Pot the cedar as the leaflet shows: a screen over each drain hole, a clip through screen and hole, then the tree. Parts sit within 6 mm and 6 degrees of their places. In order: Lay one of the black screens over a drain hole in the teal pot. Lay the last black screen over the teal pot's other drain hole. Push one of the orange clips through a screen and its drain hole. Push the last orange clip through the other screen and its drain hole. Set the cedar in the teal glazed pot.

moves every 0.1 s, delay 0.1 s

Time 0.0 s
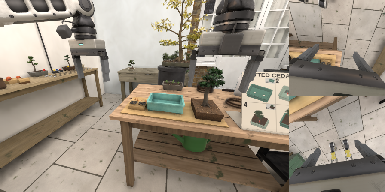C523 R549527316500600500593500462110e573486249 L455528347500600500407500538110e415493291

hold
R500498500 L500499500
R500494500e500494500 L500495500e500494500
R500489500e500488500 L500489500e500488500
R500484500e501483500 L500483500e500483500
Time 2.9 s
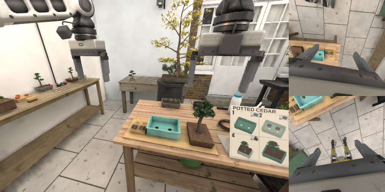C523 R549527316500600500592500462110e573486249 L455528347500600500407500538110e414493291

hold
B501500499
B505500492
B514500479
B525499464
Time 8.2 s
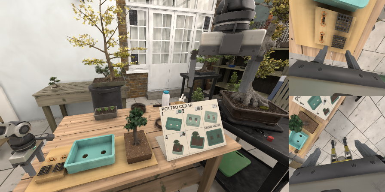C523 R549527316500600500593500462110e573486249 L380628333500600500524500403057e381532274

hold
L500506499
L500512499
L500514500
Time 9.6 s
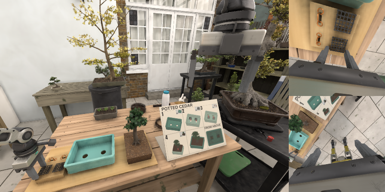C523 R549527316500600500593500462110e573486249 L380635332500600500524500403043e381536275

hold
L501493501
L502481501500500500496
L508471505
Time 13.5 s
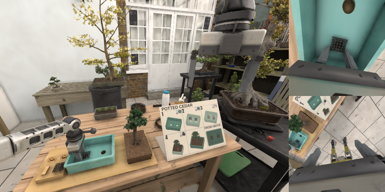C523 R549527316500600500593500462110e573486249 L416638354500600500524500403057e392564289

L500493500
L500482499
L495469496
L489461491
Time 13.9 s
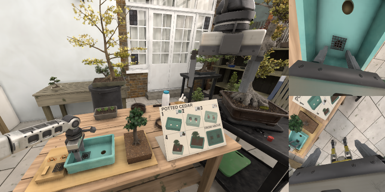C523 R549527316500600500593500462110e573486249 L416633354500600500524500403057e390560287

L480465483
L471477474
L465490470
L463501469
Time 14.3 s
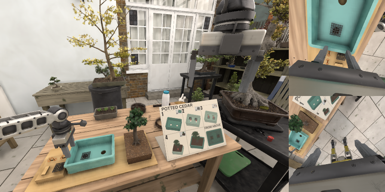C523 R549527316500600500593500462110e573486249 L405620345500600500524500403057e383541279

L470513475
L481523484
L491522492
L497512497
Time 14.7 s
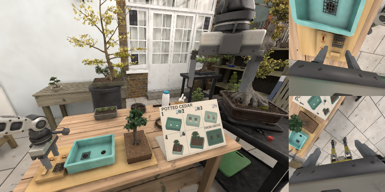C523 R549527316500600500593500462110e573486249 L394626336500600500524500403057e382533276

L500504500
L500501500500499500500
hold
hold
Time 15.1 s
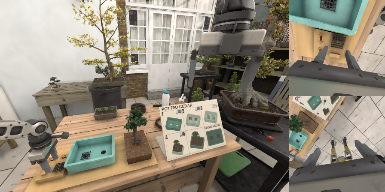C523 R549527316500600500593500462110e573486249 L394628336500600500525500403057e382534276

L500501500
L500505501
L499510501500499500500
L499513500
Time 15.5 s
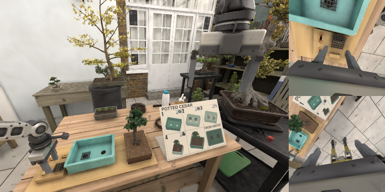C523 R549527316500600500593500462110e573486249 L393631336500600500525500403057e382536277

L500512500
L500508500
L500505500
hold
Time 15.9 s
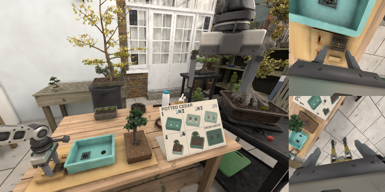C523 R549527316500600500593500462110e573486249 L393635336500600500526500403057e382538277

hold
hold
L500499500500500500483
hold
hold
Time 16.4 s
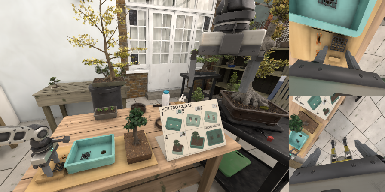C523 R549527316500600500593500462110e573486249 L393635336500600500526500403043e382538277

hold
L501494501
L502482501
L508472504
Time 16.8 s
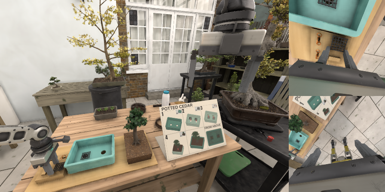C523 R549527316500600500593500462110e573486249 L394632336500600500525500403043e382536277

L518467510
L528472516
L537484521
L542495523
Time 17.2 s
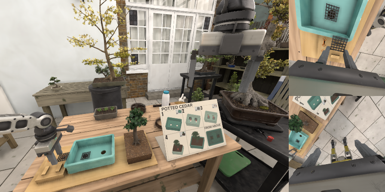C523 R549527316500600500593500462110e573486249 L403620341500600500525500403043e383540279

L543499524500501500500
L543500524e520544525
L543500524
L542505523
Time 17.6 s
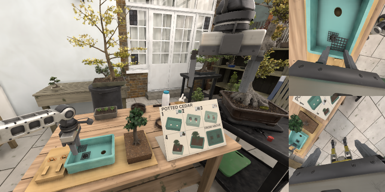C523 R549527316500600500593500462110e573486249 L423619351500600500525500403043e391560289

L539515521
L530524516
L517529509
L507525504
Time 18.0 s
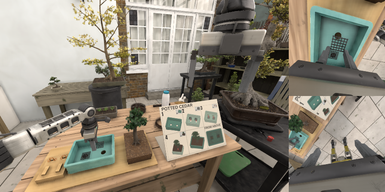C523 R549527316500600500593500462110e573486249 L438627359500600500525500403043e402570297

L502515501
hold
L500501500
hold
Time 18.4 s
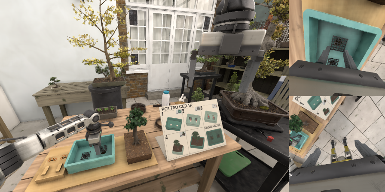C523 R549527316500600500593500462110e573486249 L439632360500600500525500403043e404572297

hold
hold
L498506499
L497511499
L498512499
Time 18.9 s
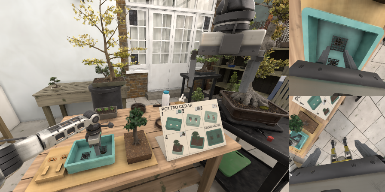C523 R549527316500600500593500462110e573486249 L438635360500600500524500403043e404573297

L499511500
L499508500
L500505500
hold
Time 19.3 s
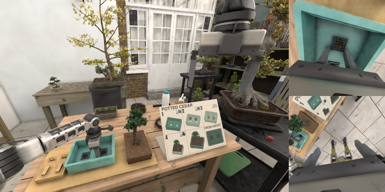C523 R549527316500600500593500462110e573486249 L438638360500600500525500403043e404574296

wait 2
L500501499500499500514
hold
L501501499500500500500
hold
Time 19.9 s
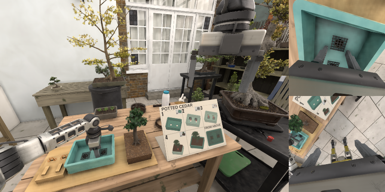C523 R549527316500600500593500462110e573486249 L438638360500600500525500403057e404574296

L500494500
L499481500
L492467499
L481460496
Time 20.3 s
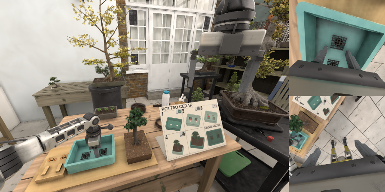C523 R549527316500600500593500462110e573486249 L437633359500600500525500403057e402571296

L469465494
L458477491
L451489490
L449496490
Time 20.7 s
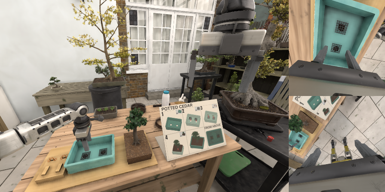C523 R549527316500600500593500462110e573486249 L422620356500600500525500403057e391560289

L449501489500501500500
L449506489
L458514492
L474524495
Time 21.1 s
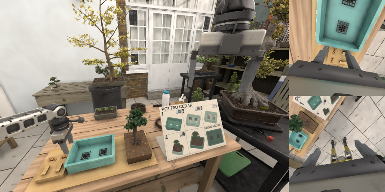C523 R549527316500600500593500462110e573486249 L399621352500600500524500403057e385551283

L488524497
L496514499
L499505500
hold
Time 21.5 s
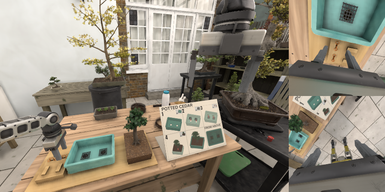C523 R549527316500600500593500462110e573486249 L394629351500600500524500403057e386553283

hold
L501505501500500500468
L501511501
L500513501
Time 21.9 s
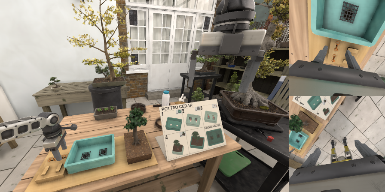C523 R549527316500600500593500462110e573486249 L395631351500600500524500403035e386555283

L500512501e503505504
L500508501
L501504500
L500502499
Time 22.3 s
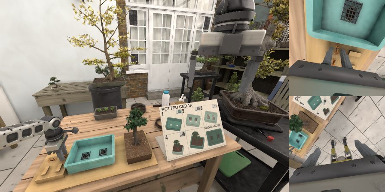C523 R549527316500600500593500462110e573486249 L395635352500600500524500403025e387557284

hold
hold
L500500500500499500475
hold
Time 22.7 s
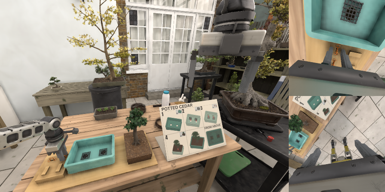C523 R549527316500600500593500462110e573486249 L395636352500600500525500403018e387557284

L500500500500500500500
hold
L500498500
L500486500
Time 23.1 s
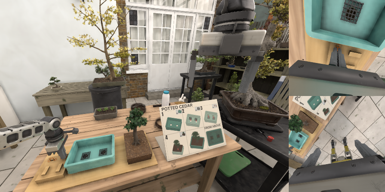C523 R549527316500600500593500462110e573486249 L395635352500600500525500403001e387556284

L501473501
L507461501
L515457502
L530467505
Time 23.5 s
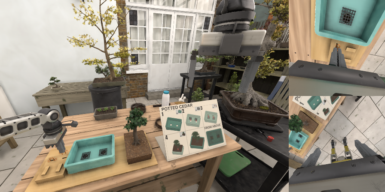C523 R549527316500600500593500462110e573486249 L398620352500600500525500403001e385550283

L542484506
L546504507
L542519507
L529530505
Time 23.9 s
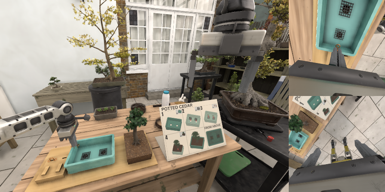C523 R549527316500600500593500462110e573486249 L417619355500600500525500403001e390559288

L514532502
L504523500
L501510500
L500503500
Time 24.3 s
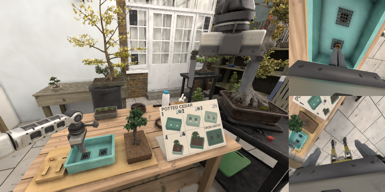C523 R549527316500600500593500462110e573486249 L420629355500600500525500403001e393564289

hold
hold
hold
L500501500
L500503500
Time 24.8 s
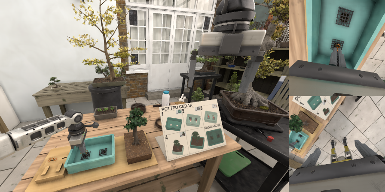C523 R549527316500600500593500462110e573486249 L420630355500600500525500403001e393564289

L501505500500501500500
L501506500
L501506500
L501506501
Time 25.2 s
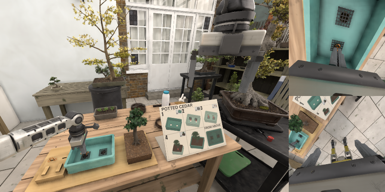C523 R549527316500600500593500462110e573486249 L421632355500600500524500403001e393565289

L500505501
L500505500
L499506499
L499506500
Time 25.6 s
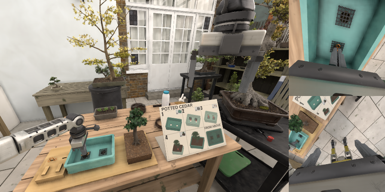C523 R549527316500600500593500462110e573486249 L421635355500600500524500403001e394566289

L499505500
L500504500
hold
L500501500
